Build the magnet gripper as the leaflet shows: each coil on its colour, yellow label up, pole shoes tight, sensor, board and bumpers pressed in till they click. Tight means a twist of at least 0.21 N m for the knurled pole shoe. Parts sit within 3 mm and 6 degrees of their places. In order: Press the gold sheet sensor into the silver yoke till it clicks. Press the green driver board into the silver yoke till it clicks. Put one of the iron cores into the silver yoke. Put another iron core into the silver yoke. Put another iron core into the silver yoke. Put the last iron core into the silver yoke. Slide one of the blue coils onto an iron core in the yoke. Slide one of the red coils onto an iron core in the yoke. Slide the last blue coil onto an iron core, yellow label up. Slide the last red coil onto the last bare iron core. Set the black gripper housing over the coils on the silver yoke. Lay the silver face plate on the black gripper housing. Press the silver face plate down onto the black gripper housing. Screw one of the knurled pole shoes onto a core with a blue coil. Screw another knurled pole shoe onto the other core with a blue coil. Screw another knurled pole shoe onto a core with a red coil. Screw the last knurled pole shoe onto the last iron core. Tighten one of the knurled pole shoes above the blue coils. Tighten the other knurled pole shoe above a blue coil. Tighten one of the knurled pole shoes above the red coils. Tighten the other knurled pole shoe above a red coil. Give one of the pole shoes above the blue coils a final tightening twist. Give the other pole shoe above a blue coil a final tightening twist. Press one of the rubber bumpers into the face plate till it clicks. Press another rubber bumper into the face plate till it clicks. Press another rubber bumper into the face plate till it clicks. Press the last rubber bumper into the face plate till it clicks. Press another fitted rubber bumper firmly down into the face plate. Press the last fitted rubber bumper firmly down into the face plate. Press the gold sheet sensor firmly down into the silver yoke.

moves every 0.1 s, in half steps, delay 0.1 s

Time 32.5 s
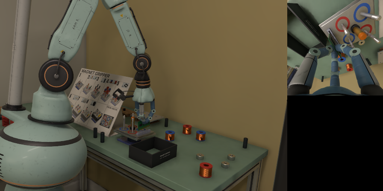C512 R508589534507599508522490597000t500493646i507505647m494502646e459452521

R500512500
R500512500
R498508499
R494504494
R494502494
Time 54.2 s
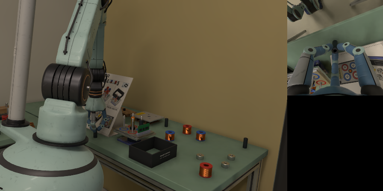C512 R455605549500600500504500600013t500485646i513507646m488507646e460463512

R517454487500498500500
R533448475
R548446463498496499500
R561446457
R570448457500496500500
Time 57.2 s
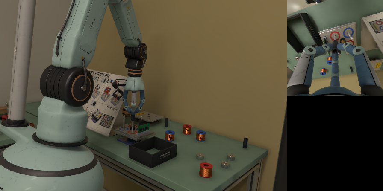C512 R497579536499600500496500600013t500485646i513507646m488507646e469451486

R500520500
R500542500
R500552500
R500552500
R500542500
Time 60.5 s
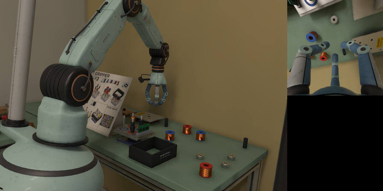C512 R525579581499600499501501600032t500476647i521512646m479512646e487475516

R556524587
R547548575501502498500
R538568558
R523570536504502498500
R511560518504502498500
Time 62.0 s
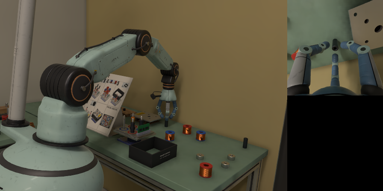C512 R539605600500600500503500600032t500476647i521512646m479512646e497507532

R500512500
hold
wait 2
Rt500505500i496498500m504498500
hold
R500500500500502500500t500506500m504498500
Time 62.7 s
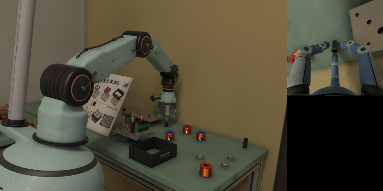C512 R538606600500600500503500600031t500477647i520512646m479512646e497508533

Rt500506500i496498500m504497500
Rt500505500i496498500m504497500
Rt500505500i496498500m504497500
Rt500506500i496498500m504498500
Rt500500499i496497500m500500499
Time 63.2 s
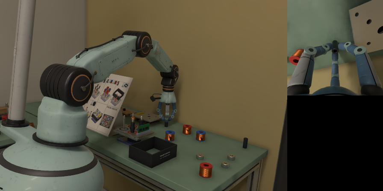C512 R539606600500600500504500600016t500485647i514509646m485508647e497508533

Rt500503498i498498499m503498498
Rt500506496i493496496m509495495
Rt500510496i491495495m512493495
Ri491495495m511494495
R499488497t500508497
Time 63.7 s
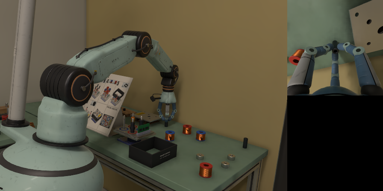C512 R538606600500600500504500600013t500487646i513508646m486508646e497508533

R498470495
R494456478
R484452454500498500500m510493495
R476454429t500508496i490495494m511493494
R470458414500498500500t500509495i488494493m513492493
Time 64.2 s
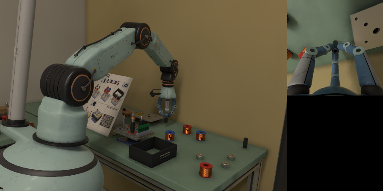C512 R536597593500600500503500600013t500487647i513508646m486508647e495492526

R465460407500496500500t500511495i487493493m514491492
R464462406
R455462408497496501500t500510495
R446462417
R435462424497496501500
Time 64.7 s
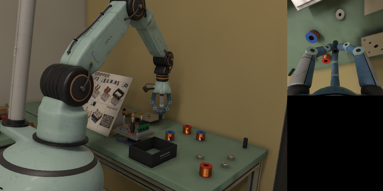C512 R527587571501600501500499600012t500488647i512508646m486508647e488472512

R426462433499496502500
R417462444499496502500
R410464452
R408466459496496502500
R409470462
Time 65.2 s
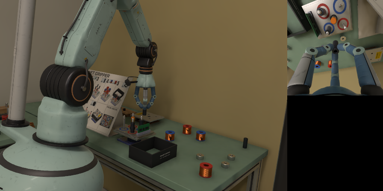C512 R506577553501600501497499600012t500488646i512508646m486508647e475456496

R417480467499498502500
R433494476
R458502485
R481502494
hold
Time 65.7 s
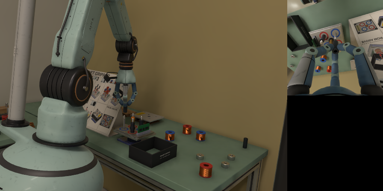C512 R487573545501600501495500600012t500488646i512508646m486508647e466450485

hold
hold
R500502500
R500506500502500497500
R501508498
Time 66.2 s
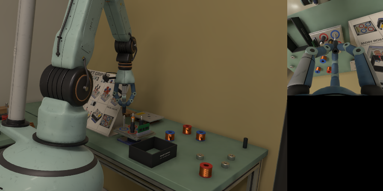C512 R486574544501600501496499600012t500488646i512508646m486508647e466450486

R500508500503500499500
R500510500
R500510500
R502510501
R502510501i487494493m515492491
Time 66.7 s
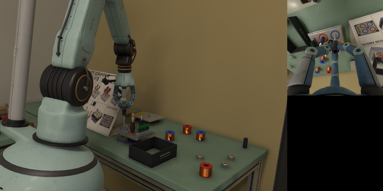C512 R486577544502600502496498600012t500488646i512508646m486508647e466451487

R500508500
R500508500
R500508500
hold
hold
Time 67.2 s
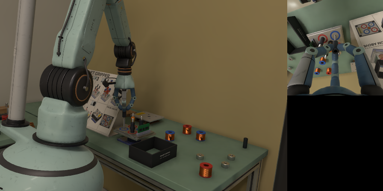C512 R487579544502600502496498600012t500488646i512508646m486508646e467451488

hold
R498520499
R498542499501500498500
R500552500
R500552500
R498542499
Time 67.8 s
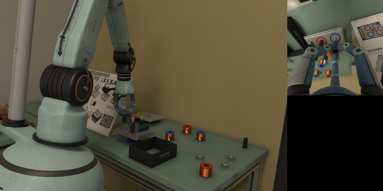C512 R486588544502600502496498600012t500488646i512508646m486508646e470455496

R499528497
R499514497
hold
hold
R500500500
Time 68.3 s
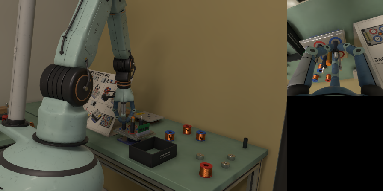C512 R486593544502600502496498600014t500488646i512509646m485509647e471457498

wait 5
Rt499509496m515492492
hold
Rt499506497i491495495m511495494
Rt500502499i497498499m503498499
Rt500499500i501501500m499501500
Rt500497500i503502500m497501500
Rt500493500i505503500m496502500
R500500500t500488500i509504500m493504500
Rt500491500i506502500m495503500
Rt500495500m498502500
hold
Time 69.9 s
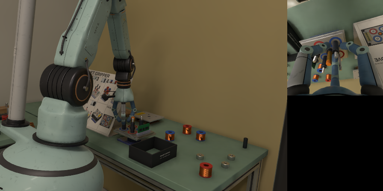C512 R486593544502600502496498600032t500476646i520512646m478512647e471456498

Rm501500500
R500492500
R500470500
R504452498
R526446491498502499500
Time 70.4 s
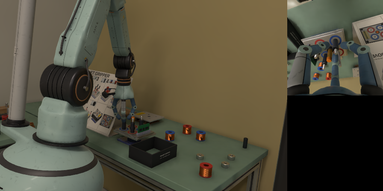C512 R486588544502600502496498600032t500476646i520512646m479512647e470455496

R553452484498506499500
R577474477499510497500i500500501
R592496472499514497500
R597508470499516497500
R600512469500520496500
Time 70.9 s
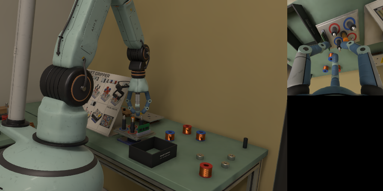C512 R507581538503600502506498600032t500476646i521512647m479512647e473453489

R600512469501522494500
R602512470499522493500
R602512475499524493500
R602512477501526494500
R602512482501526494500
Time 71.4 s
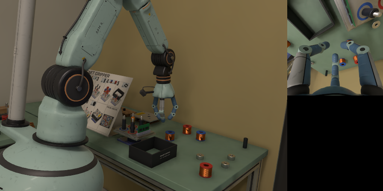C512 R532584531508600501525497597032t500476646i520512647m479512647e482457490

R604512487501526494500
R603512492501526494500
R601512495501526494500
R601512500502526492500
R603514505502526492500
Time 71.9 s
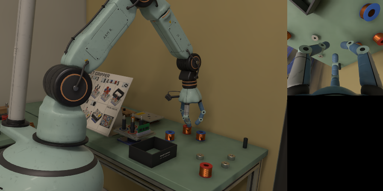C512 R563587528512599500550494586032t500476646i520512647m479512647e500468494

R602512511504524493500
R601512516504524493500
R600512518503524495500
R600512522503522495500
R600512522504520493500
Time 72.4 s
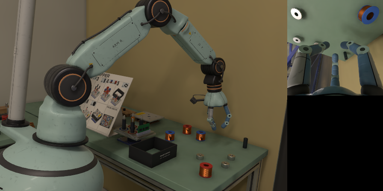C512 R591590533516599499568489573032t500476646i520512647m479512647e515484498

R598514521504518493500
R596516522503516495500
R588520522503512495500
R570526519503508495500
R549526511502506497500
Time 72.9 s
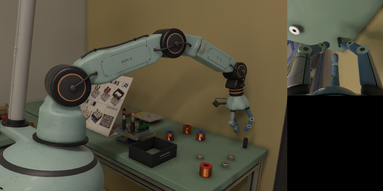C512 R615595538519598499576486563032t500476646i520512647m479512647e528511501

R524516507
R507506504
hold
hold
R509510505
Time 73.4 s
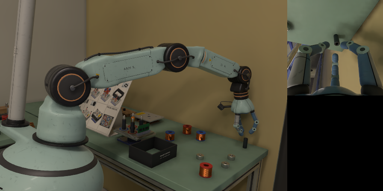C512 R619597539520598499577485562032t500476646i520512647m479512647e530517501

R516522509501502498500
R511534509
R502538504
R500534500
R501522498
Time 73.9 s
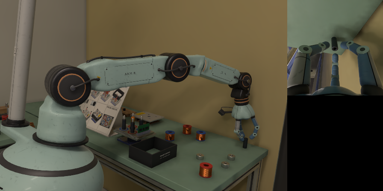C512 R621605540521598499578484561032t500476646i520512647m479512647e532527502

R502510501
hold
R500500500
hold
Rt500505500i495497500m504497500
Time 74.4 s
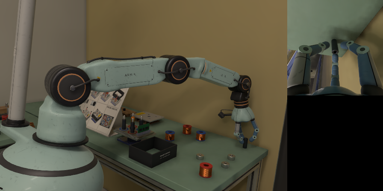C512 R621607540521598499578484561032t500476646i520512647m479512647e532528502

R501502498
R504504498i495497500m504497500
Rt500505500i495497499m505497500
Rt500505500i495497499m505497500
Ri495497500m505497500
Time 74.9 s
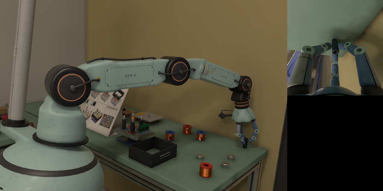C512 R621607540521598499578484561017t500483646i514508647m485508647e532529501

Rt500505500i498498500m505497500
Rt500503498i495497497m505497497
Rt500507496i490494493m510494493
Rt500510494i485491490m514492490
Ri487492492m513493492
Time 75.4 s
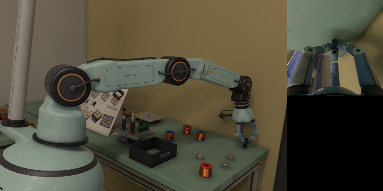C512 R621607540521598499578484561013t500485646i512507646m487507646e532529501

Ri487493493
Rm512494494
hold
hold
hold
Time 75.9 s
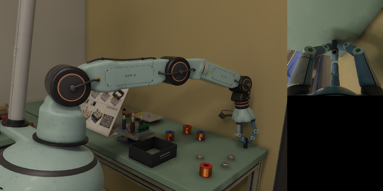C512 R621607540521598499578484561013t500485646i512507646m488507646e532529501

R500496500
R500484500
R500472500
R500466500
R498468499
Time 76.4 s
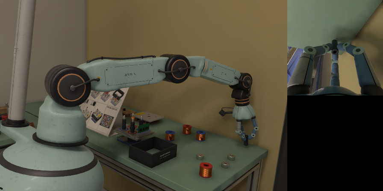C512 R621602540521598499578484561013t500485646i512507646m488507646e532526501

R498480499499500502500
R500492500
hold
hold
R485488503
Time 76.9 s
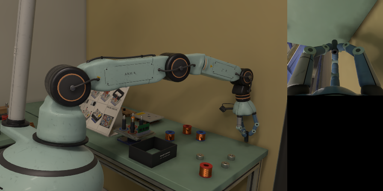C512 R621600540520598499578484561013t500485646i512507646m488507646e532526501

R465474505
R440466508502502501500
R422472509
R406474511501502503500
R396476513500504504500
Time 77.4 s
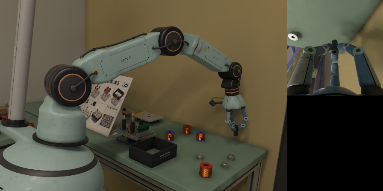C512 R607593542520598500578484560013t500485646i512507646m488507646e525504502

R392478512
R391478514500504504500
R391478514500506504500
R394478513500506504500m511493494
R394480513500506504500
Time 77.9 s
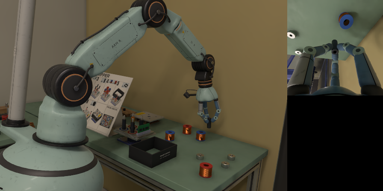C512 R574586546518598499581485556013t500485646i512507646m488507646e505477502

R393480515500506504500
R393478515500506504500
R394478513499504506500
R392478512499504506500
R393478515500506504500
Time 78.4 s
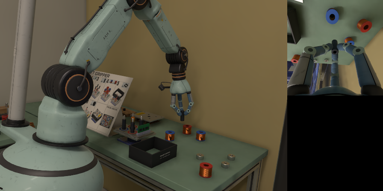C512 R545580549516599498584488552013t500485646i512507646m487507646e489464500

R393478515500506504500
R391480514500506504500
R393480515500504504500
R393480515500504504500
R395482514500504504500
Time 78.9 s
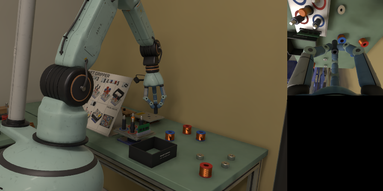C512 R515575553514599498587489548013t500485646i512507646m487507646e475456496

R398486514500504504500
R418498511
R440510509
R468508507
R489504503
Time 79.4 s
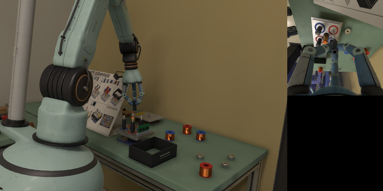C512 R496574555513599498588490547013t500485646i512507646m487507646e468454495

hold
hold
R502500501501500503500
R503502499501500507500
R504506500500500512500i488492493m512494494
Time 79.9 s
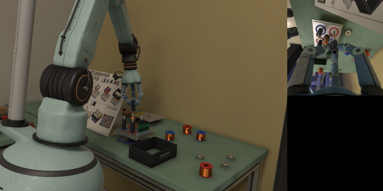C512 R496575555510600498588493547013t500485646i512507646m487507646e469454495

R503508502
R502508501501500503500
R500508500
R498508499
R500508500
